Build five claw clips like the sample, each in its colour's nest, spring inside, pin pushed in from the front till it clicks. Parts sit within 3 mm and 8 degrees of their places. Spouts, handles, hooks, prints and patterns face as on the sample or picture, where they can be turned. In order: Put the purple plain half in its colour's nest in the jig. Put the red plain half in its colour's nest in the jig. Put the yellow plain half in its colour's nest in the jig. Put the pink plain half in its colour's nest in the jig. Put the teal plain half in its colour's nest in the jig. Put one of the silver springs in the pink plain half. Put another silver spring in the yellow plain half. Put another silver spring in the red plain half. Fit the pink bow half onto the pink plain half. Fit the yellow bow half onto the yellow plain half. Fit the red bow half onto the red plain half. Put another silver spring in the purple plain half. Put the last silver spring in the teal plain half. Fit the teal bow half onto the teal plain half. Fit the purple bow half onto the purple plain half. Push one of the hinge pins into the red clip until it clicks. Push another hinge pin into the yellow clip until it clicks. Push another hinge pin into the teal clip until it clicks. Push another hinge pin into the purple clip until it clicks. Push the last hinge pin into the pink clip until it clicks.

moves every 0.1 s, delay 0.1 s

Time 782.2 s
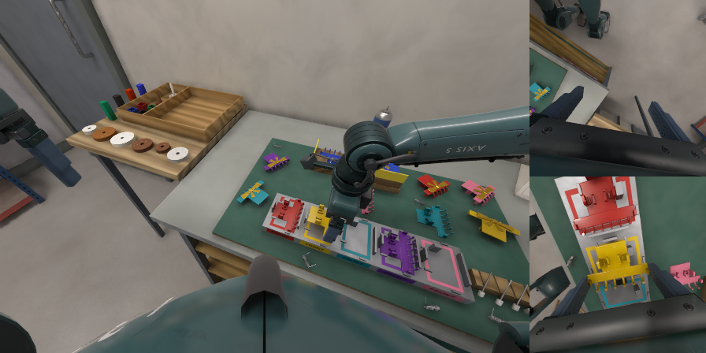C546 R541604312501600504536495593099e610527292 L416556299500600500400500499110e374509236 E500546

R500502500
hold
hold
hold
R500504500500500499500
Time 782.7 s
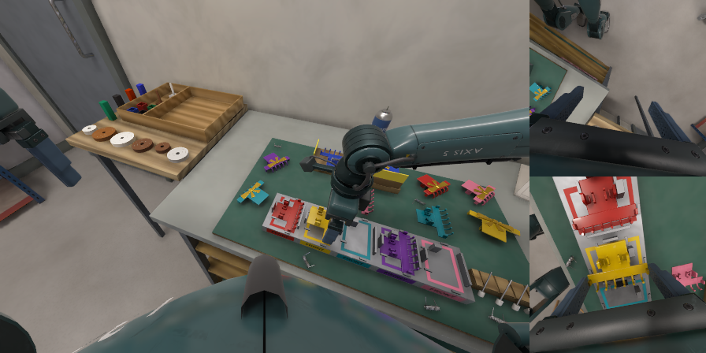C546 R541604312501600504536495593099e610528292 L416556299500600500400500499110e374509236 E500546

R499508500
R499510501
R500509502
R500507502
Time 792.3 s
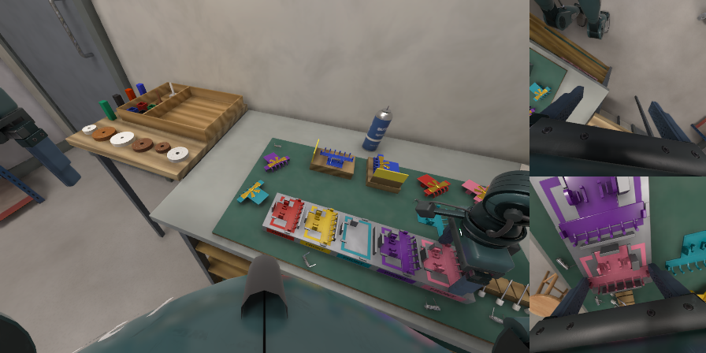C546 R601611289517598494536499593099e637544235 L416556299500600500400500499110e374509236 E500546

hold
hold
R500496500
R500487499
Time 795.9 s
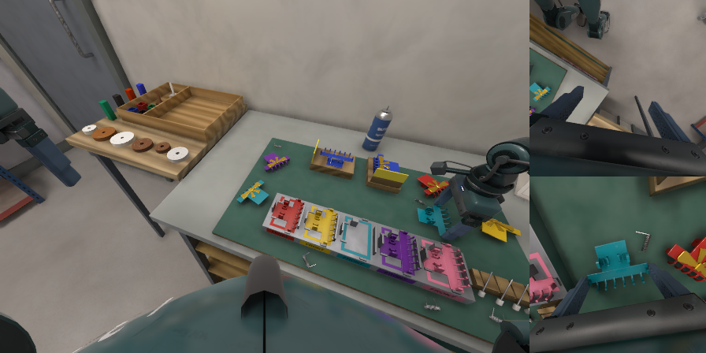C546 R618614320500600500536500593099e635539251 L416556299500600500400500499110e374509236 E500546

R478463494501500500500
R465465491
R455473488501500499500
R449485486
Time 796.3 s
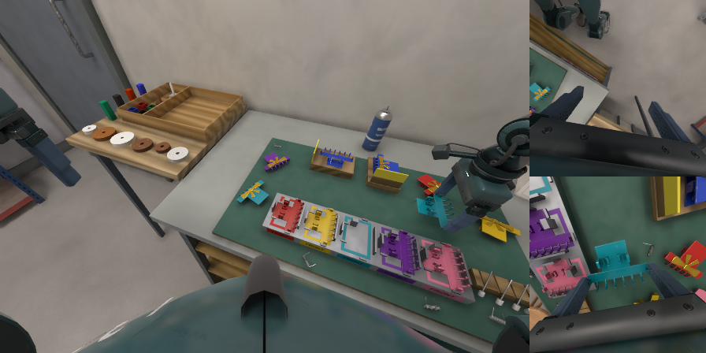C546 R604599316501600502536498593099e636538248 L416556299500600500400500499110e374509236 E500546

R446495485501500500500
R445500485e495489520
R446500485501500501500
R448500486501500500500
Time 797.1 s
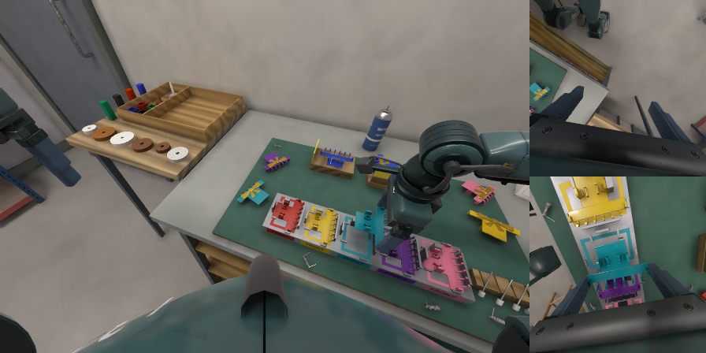C546 R563600305502600504536495593099e628530270 L416556299500600500400500499110e374509236 E500546

R493513498
R498509499
R500505500
hold
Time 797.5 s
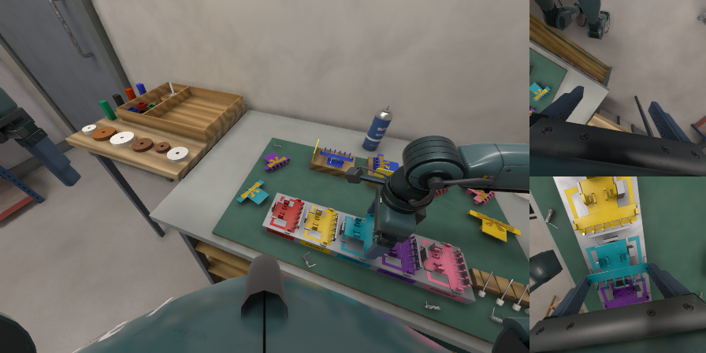C546 R561604304502600505536495593099e627531272 L416556299500600500400500499110e374509236 E500546

hold
hold
R501504500
R501509500499500500500
R501511501
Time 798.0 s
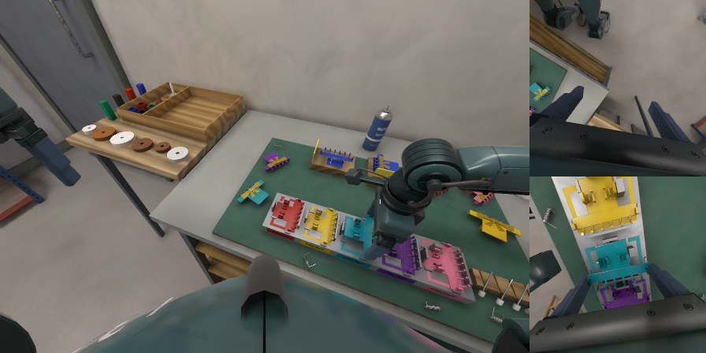C546 R562606304502600504536495593099e627531272 L416556299500600501400500499110e374509236 E500546

R500510502
R500507502
R500505501
R500504499
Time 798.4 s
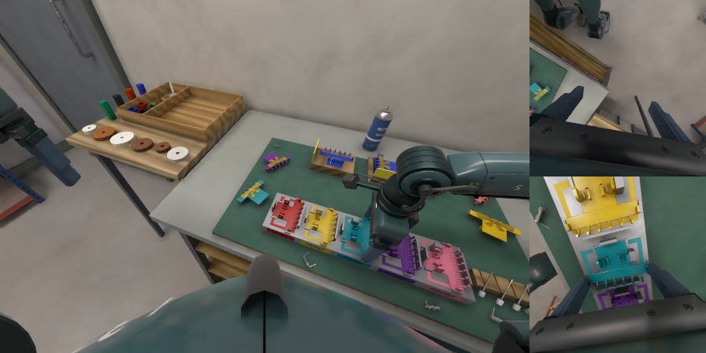C546 R562609305501600504536496593099e627532273 L416556299500600500400500499110e374509236 E500546

R499502498499500500500
R499502498497500501500
R500502500496500502500
R500502500
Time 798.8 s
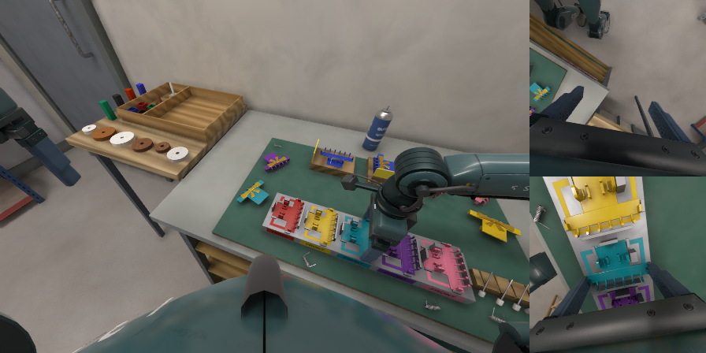C546 R562610305501600501536498593099e626533274 L416556299500600500400500499110e374509236 E500546

R500501500499500501500
hold
hold
R500500499500500500510
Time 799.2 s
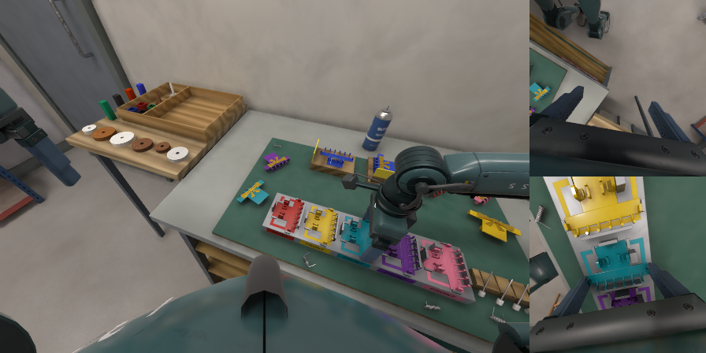C546 R562611305499600500536500593099e626533274 L416556299500600500400500499110e374509236 E500546

R500500499500500500508
hold
hold
R500499501
R500492500
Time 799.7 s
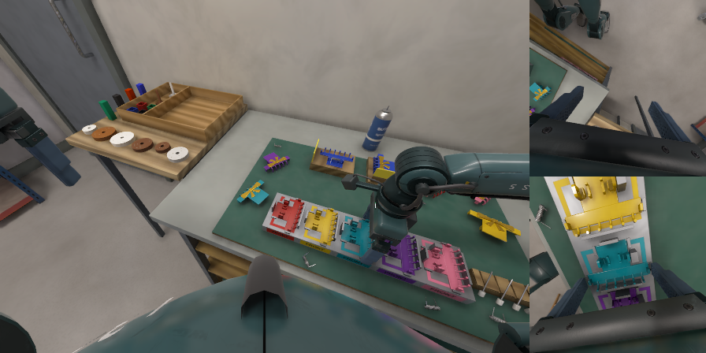C546 R562610305499600500536500593107e626533274 L416556299500600500400500499110e374509236 E500546

R500483500
R500477499
R503477498499500499460
R509486494499501499460
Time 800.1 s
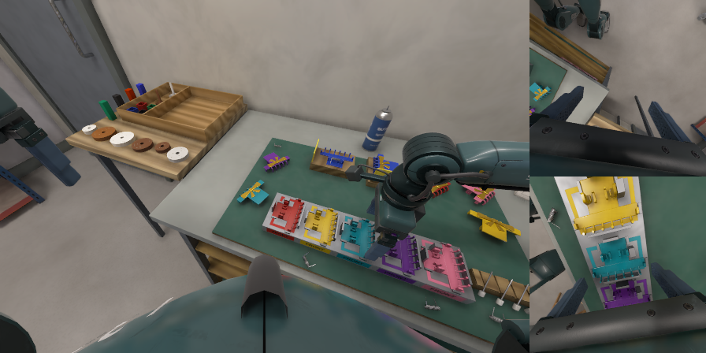C546 R562602304500600500536500593102e627531271 L416556299500600500400500499110e374509236 E500546

R517495488500501500460
R528499479500502500460
R538500472500502500460
R543501469500502500460
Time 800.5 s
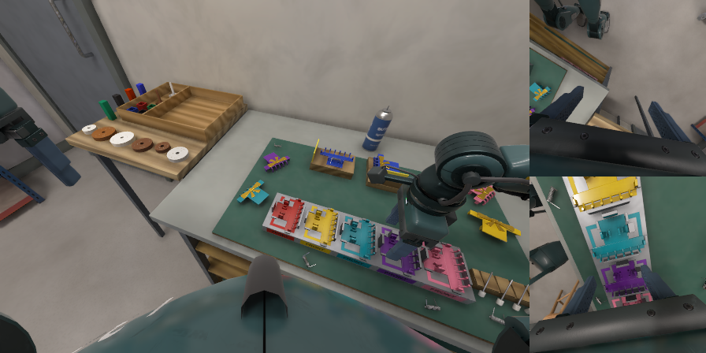C546 R574600296500600500538501592066e635536253 L416556299500600500400500499110e374509236 E500546

R545500467500503500460
R546500466500503499460e499533420
R546501466500502499500e488535423
R546504466500502499500e479531428
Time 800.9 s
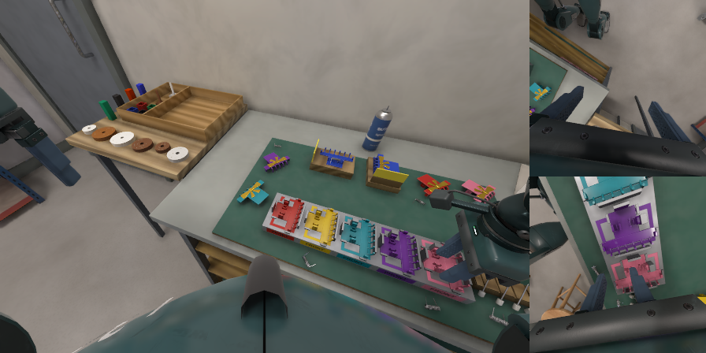C546 R591601283499600500542500591035e637546227 L416556299500600500400500499110e374509236 E500546

R545508467500503499500e474523435
R541517470499503499500e474515447
R535524475e477508460
R525522482500501499500e482504474
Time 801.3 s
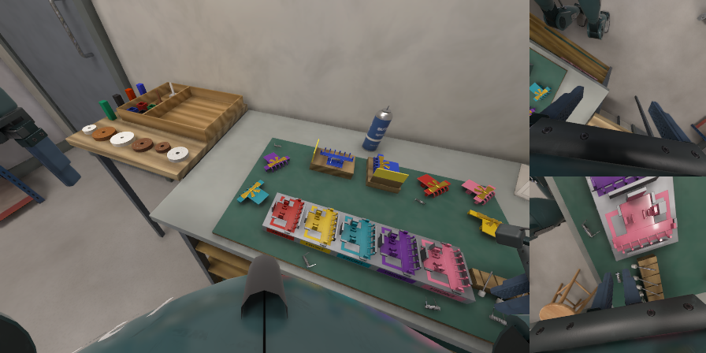C546 R609606270499600500545500589017e627557199 L416556299500600500400500499110e374509236 E500546

R515516489
R507509495
hold
hold
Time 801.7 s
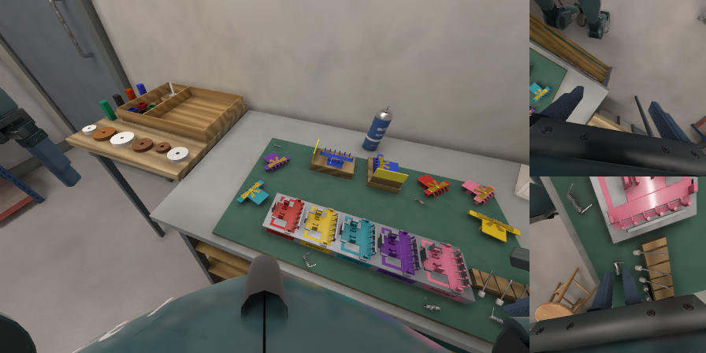C546 R615612266500600500546500589017e621558191 L416556299500600500400500499110e374509236 E500546

R500500501
hold
hold
R499504500502500499497
R499509500504500498500
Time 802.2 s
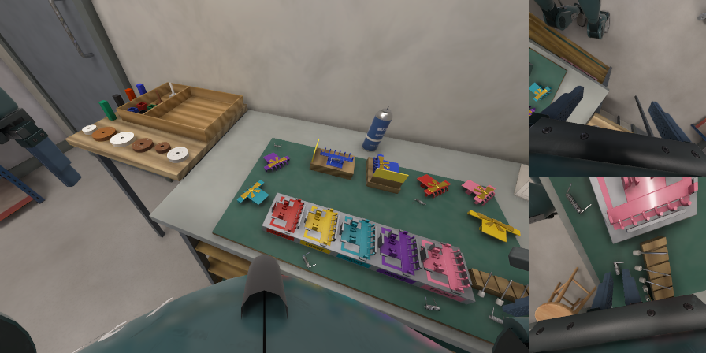C546 R615612266500600501546499589017e621558190 L416556299500600500400500499110e374509236 E500546

R499510500
R500510499
R501508500
R500505500
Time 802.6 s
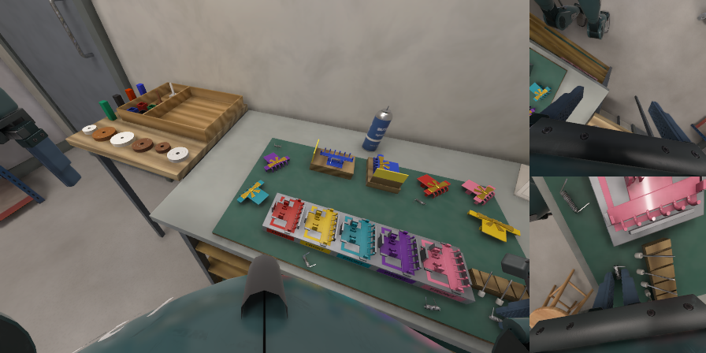C546 R614616266502600504546496589014e620558189 L416556299500600500400500499110e374509236 E500546

hold
R500501500500500500486
R500501500498500501500
R500500500496500502500e506500508
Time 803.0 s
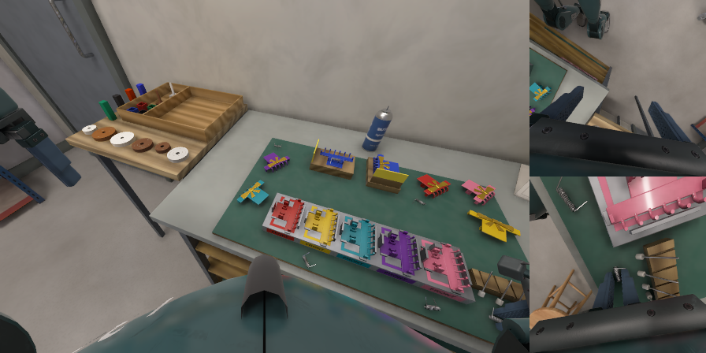C546 R614618266502600504546496589010e620558189 L416556299500600500400500499110e374509236 E500546

hold
hold
hold
hold
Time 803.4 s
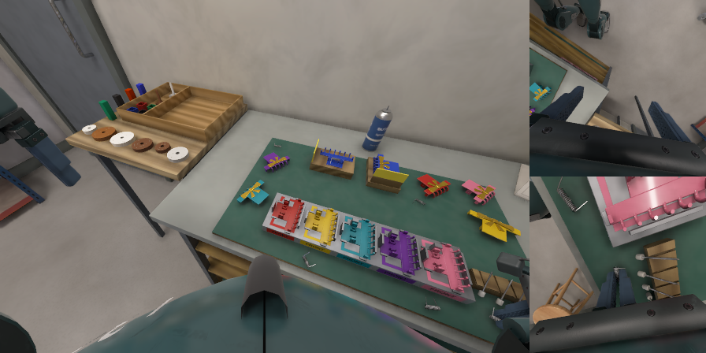C546 R614617266500600500546499589007e621558191 L416556299500600501400500499110e374509236 E500546

hold
R500501500
R500502500
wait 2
R499491501499499501500
R498480502499496501500e502501503
R496468506500489500500e505499508
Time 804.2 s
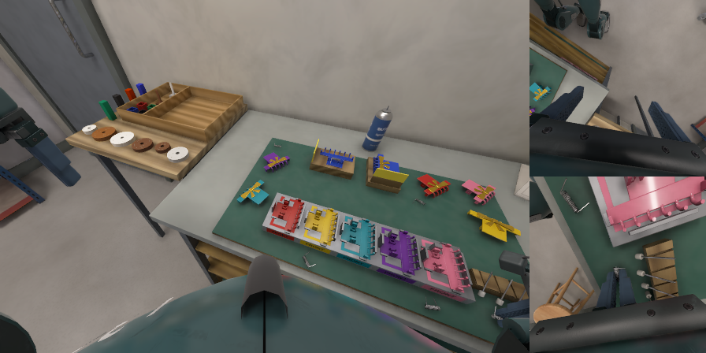C546 R614615266500600500545500590007e622558191 L416556299500600500400500499110e374509236 E500546

R493462511500480500500e511495515
R488471517500470500500e516493524
R485485522500462500500e518492529
R484494524500458500500e518490533
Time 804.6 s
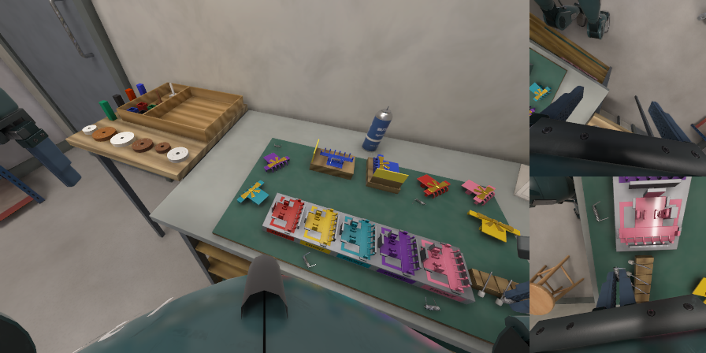C546 R610602272500600500510500599007e626557197 L416556299500600500400500499110e374509236 E500546

R483498524500457500500e517487533
R483501524500457500500e515487534
R483501524500457500500e512489536
R484500524500457500500
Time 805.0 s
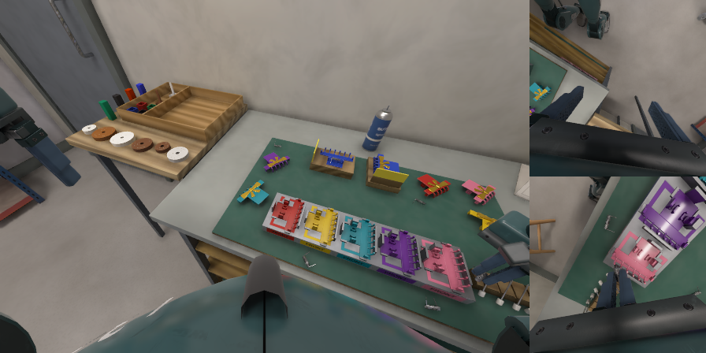C546 R603601282500600500448500585007e633551212 L416556299500600500400500499110e374509236 E500546

R485500522500459500500
R487502518500467500500
R491504514501475501500
R495508508500485501500
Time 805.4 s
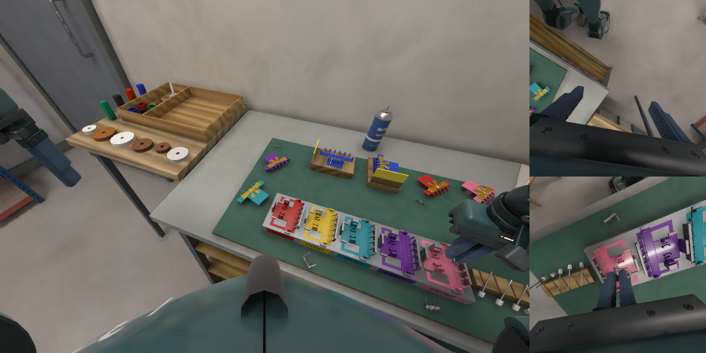C546 R597602291500600500411500545007e637546227 L416556299500600500400500499110e374509236 E500546

R498511503500494500500
R499510501
R500508500
R500505500500500500500
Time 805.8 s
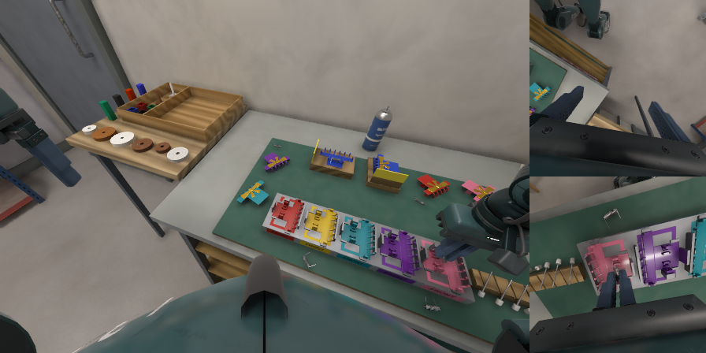C546 R596606292500600500407500536007e637544230 L416556299500600500400500499110e374509236 E500546

R500503500
hold
R500501500
hold
hold
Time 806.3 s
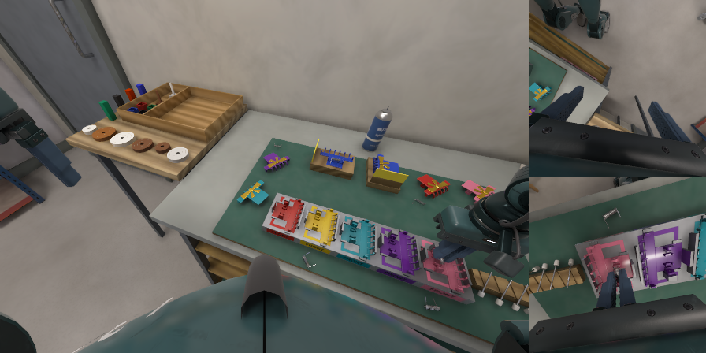C546 R596607292500600500407500536007e637544231 L416556299500600500400500499110e374509236 E500546

hold
hold
hold
R500499499
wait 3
R500501501501500499500
R499502501
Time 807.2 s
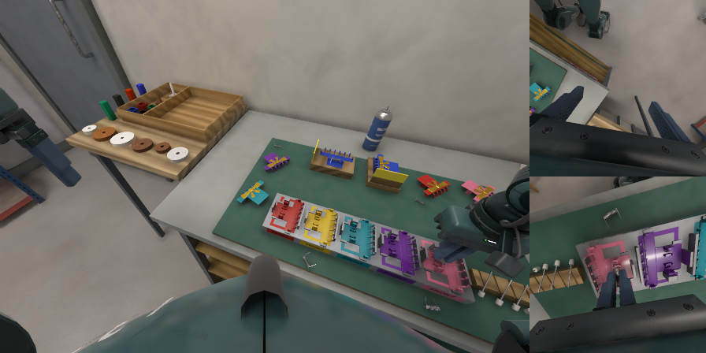C546 R596607292500600500407500536007e637544230 L416556299500600500400500499110e374509236 E500546

R499504500
R500505500
R500504500
R500503500
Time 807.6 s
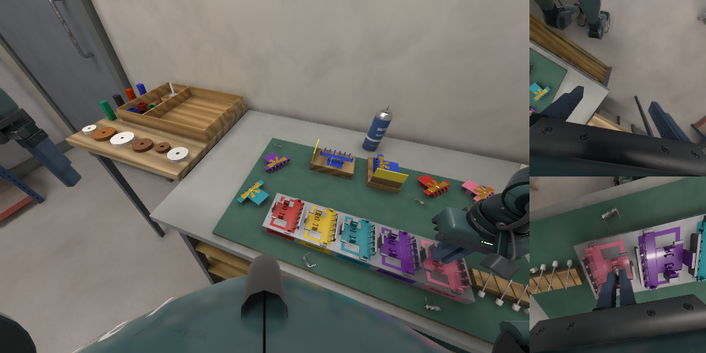C546 R595608292501600501407501536007e637544231 L416556299500600500400500499110e374509236 E500546

hold
hold
hold
R500500501
R500501501500500500510
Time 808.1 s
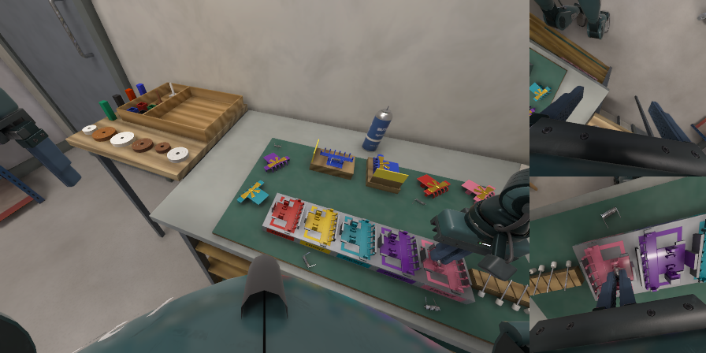C546 R595609292501600501407501536007e637544231 L416556299500600500400500499110e374509236 E500546

R500501500500500500507
hold
hold
R500499500
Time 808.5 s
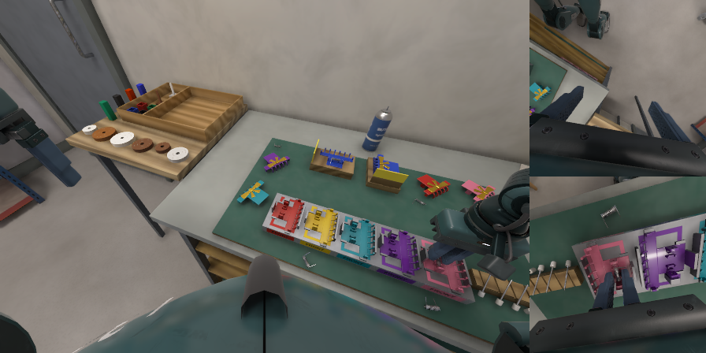C546 R595609293501600501407501536014e637544231 L416556299500600500400500499110e374509236 E500546

R500490500
R500480501500501500500
R502477504500505500500
R504479509500511500503
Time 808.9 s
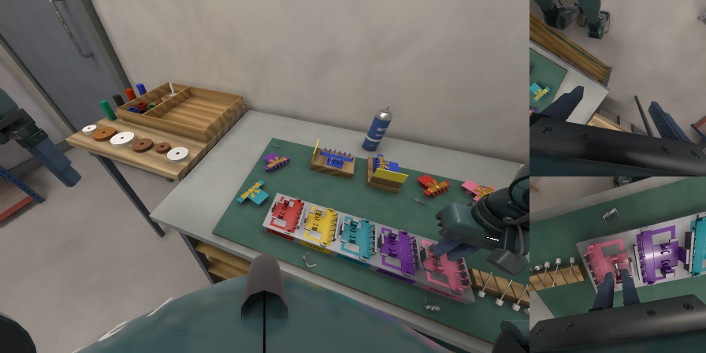C546 R596604293501600501407501538014e637544231 L416556299500600500400500499110e374509236 E500546

R507488517500520500500
R509496523500530500500
R512500528500537500500
R513501532500541500500
